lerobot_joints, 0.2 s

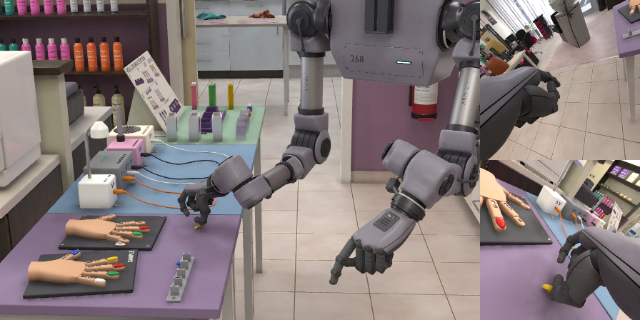R joints -4 -1 91 -51 -99 106, 339 -407 18, -1 -26 -97, -30 -92 25, 10, tips 16 28 108, 22 64 110, 5 43 75, -11 40 66, -27 37 59. L joints 23 1 94 22 -79 -20, 598 211 125, 4 -12 -99, -91 42 -9, 0, tips 27 -83 88, 26 -110 121, 5 -41 64, -11 -37 59, -27 -37 55. Torso joints 498. Base. Camera 1717 730 739, -78 -55 -30, -57 82 -2
{"right_j1.pos": -3.7, "right_j2.pos": -1.1, "right_j3.pos": 91.2, "right_j4.pos": -51.5, "right_j5.pos": -99.1, "right_j6.pos": 105.5, "right_grip.pos": 11, "right_thumb_x.pos": 15.5, "right_thumb_y.pos": 28.4, "right_thumb_z.pos": 108.0, "right_index_x.pos": 22.4, "right_index_y.pos": 64.1, "right_index_z.pos": 109.6, "right_middle_x.pos": 5.0, "right_middle_y.pos": 43.5, "right_middle_z.pos": 74.7, "right_ring_x.pos": -11.3, "right_ring_y.pos": 39.9, "right_ring_z.pos": 66.3, "right_little_x.pos": -27.0, "right_little_y.pos": 37.2, "right_little_z.pos": 59.3, "left_j1.pos": 22.8, "left_j2.pos": 1.5, "left_j3.pos": 93.9, "left_j4.pos": 21.8, "left_j5.pos": -79.2, "left_j6.pos": -20.1, "left_grip.pos": 0, "left_thumb_x.pos": 26.8, "left_thumb_y.pos": -83.3, "left_thumb_z.pos": 87.7, "left_index_x.pos": 26.5, "left_index_y.pos": -110.1, "left_index_z.pos": 121.1, "left_middle_x.pos": 5.0, "left_middle_y.pos": -40.6, "left_middle_z.pos": 63.6, "left_ring_x.pos": -11.2, "left_ring_y.pos": -37.5, "left_ring_z.pos": 58.9, "left_little_x.pos": -26.9, "left_little_y.pos": -36.6, "left_little_z.pos": 54.8, "t1.pos": 498.2, "forward.pos": 0.0, "left.pos": 0.0, "turn_left.pos": 0.0}

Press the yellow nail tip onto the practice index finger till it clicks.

{"right_j1.pos": -3.7, "right_j2.pos": -1.3, "right_j3.pos": 90.3, "right_j4.pos": -51.5, "right_j5.pos": -98.4, "right_j6.pos": 106.4, "right_grip.pos": 11, "right_thumb_x.pos": 15.5, "right_thumb_y.pos": 28.0, "right_thumb_z.pos": 107.9, "right_index_x.pos": 22.4, "right_index_y.pos": 64.4, "right_index_z.pos": 109.6, "right_middle_x.pos": 5.0, "right_middle_y.pos": 43.5, "right_middle_z.pos": 75.0, "right_ring_x.pos": -11.3, "right_ring_y.pos": 40.0, "right_ring_z.pos": 66.3, "right_little_x.pos": -27.1, "right_little_y.pos": 37.1, "right_little_z.pos": 59.3, "left_j1.pos": 22.9, "left_j2.pos": 1.5, "left_j3.pos": 93.8, "left_j4.pos": 21.8, "left_j5.pos": -79.2, "left_j6.pos": -20.1, "left_grip.pos": 0, "left_thumb_x.pos": 26.9, "left_thumb_y.pos": -83.1, "left_thumb_z.pos": 87.6, "left_index_x.pos": 26.6, "left_index_y.pos": -110.7, "left_index_z.pos": 121.3, "left_middle_x.pos": 5.0, "left_middle_y.pos": -40.0, "left_middle_z.pos": 64.0, "left_ring_x.pos": -11.1, "left_ring_y.pos": -37.5, "left_ring_z.pos": 58.8, "left_little_x.pos": -26.7, "left_little_y.pos": -36.6, "left_little_z.pos": 54.8, "t1.pos": 498.3, "forward.pos": 0.1, "left.pos": -0.1, "turn_left.pos": 0.0}
